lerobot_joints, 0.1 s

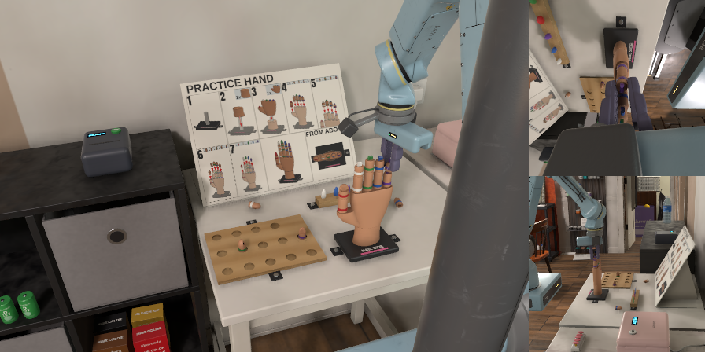R joints -6 12 -18 124 -8 51 47, 427 -65 195, 1 0 -100, -97 -23 -1, 13. Torso joints 472. Base. Camera -216 359 608, 83 -23 -51, -28 -96 -3
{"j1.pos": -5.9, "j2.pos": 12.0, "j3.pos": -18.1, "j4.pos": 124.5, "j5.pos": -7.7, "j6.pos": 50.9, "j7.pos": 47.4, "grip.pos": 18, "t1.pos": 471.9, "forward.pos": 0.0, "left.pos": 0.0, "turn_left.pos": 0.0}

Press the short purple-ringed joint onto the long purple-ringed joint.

{"j1.pos": -5.6, "j2.pos": 12.9, "j3.pos": -17.9, "j4.pos": 124.9, "j5.pos": -6.6, "j6.pos": 49.6, "j7.pos": 47.2, "grip.pos": 11, "t1.pos": 471.7, "forward.pos": 0.0, "left.pos": -0.1, "turn_left.pos": 0.0}
